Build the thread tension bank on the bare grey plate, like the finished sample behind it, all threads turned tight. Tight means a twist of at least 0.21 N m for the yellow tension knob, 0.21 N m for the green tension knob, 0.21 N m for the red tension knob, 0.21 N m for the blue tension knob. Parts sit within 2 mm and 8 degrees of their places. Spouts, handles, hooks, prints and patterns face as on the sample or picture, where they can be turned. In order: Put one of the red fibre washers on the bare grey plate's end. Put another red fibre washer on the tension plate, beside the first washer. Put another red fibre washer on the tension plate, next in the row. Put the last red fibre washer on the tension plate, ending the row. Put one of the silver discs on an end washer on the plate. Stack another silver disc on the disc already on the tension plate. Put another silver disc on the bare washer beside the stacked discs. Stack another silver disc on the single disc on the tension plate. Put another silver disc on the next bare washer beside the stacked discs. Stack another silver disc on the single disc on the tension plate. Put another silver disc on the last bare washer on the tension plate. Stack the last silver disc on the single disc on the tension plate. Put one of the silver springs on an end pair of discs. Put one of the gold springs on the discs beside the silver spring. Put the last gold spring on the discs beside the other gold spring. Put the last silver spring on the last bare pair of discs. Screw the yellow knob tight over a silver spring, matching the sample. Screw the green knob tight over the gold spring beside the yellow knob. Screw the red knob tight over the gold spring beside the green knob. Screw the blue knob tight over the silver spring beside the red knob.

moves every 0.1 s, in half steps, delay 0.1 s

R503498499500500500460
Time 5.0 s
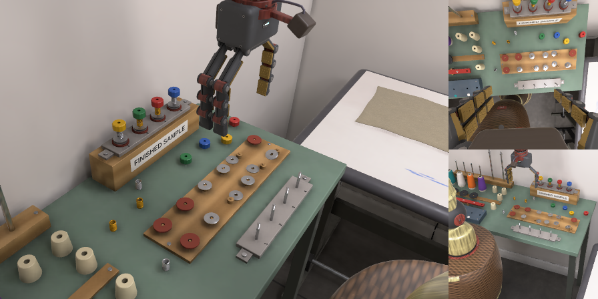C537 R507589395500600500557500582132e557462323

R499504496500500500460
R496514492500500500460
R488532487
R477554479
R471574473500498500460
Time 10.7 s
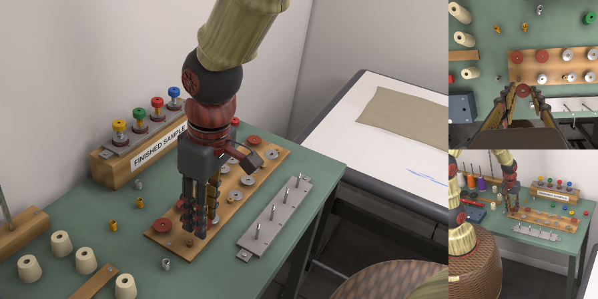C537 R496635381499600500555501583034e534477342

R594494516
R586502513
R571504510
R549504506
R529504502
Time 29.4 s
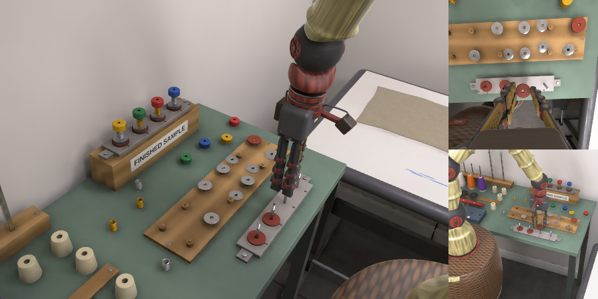C537 R536636410499600500555501583034e553479356

hold
hold
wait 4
R499496496
hold
hold
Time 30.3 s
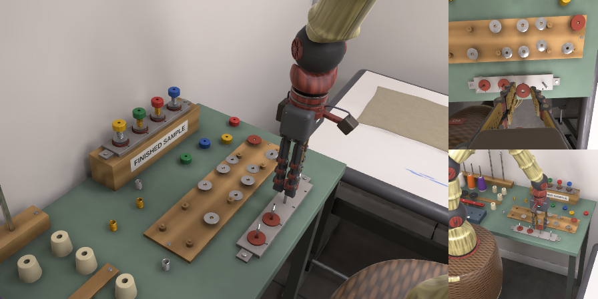C537 R537636410500600500555500583034e554479356

hold
R500500500
R499504502
R499506502
R499510497
R499518496
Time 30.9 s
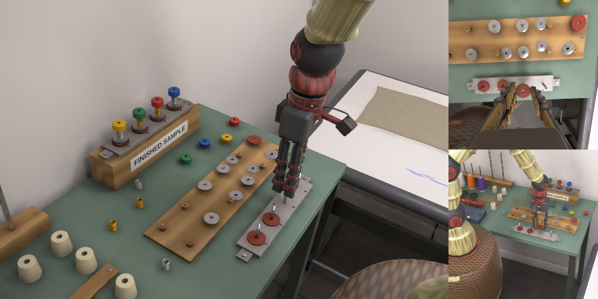C537 R537637411500600500555500583034e553480357

R501528498
R501536498
R501538498
R501526498
R501514496
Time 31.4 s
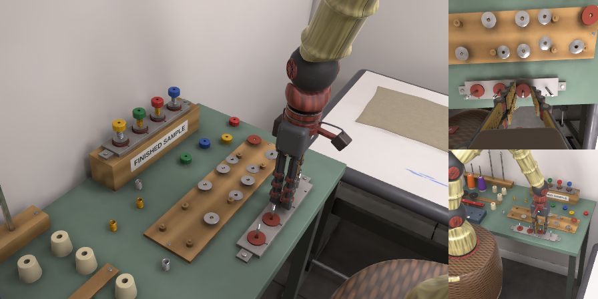C537 R537646411500600499555500583034e551485363

R501504496
hold
hold
R501500496500500500512
hold
hold
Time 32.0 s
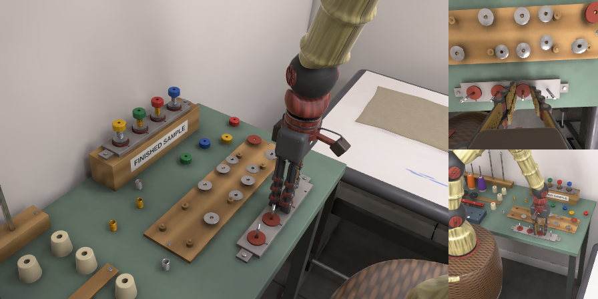C537 R537648411500600500555500583034e551486365

hold
hold
R499500496
hold
hold
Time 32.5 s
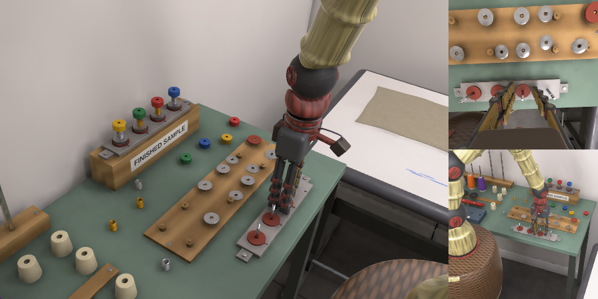C537 R537648411500600500555500583045e551486365

R501488496
R501472496
R500450500
R497436508
R493442532
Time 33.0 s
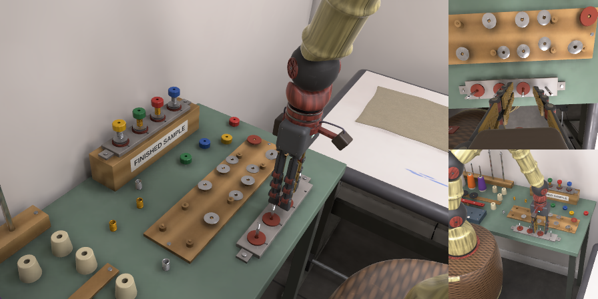C537 R537643411500600500555500583046e552483361

R487462557
R479484584
R475496597
R475500602
R476500600
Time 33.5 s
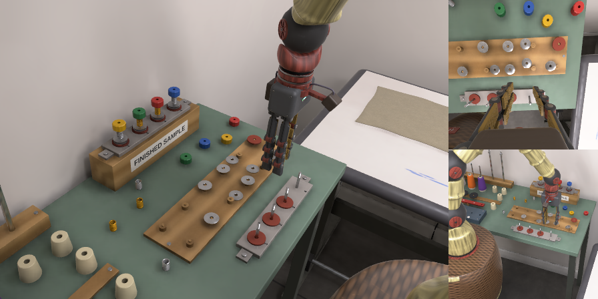C537 R531634432500600499555501583046e550486369

R477502598
R477504596
R479508584
R483512566
R488512540
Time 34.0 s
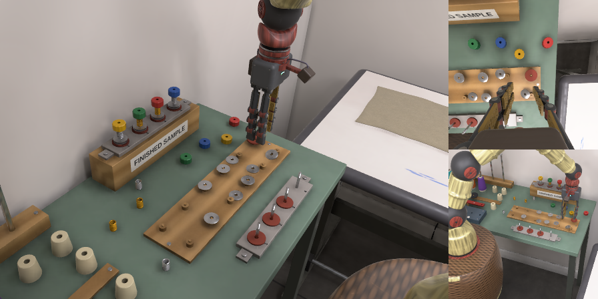C537 R525637458500600499555501583046e547498384

R495508521
R498502506
R500498500
hold
hold
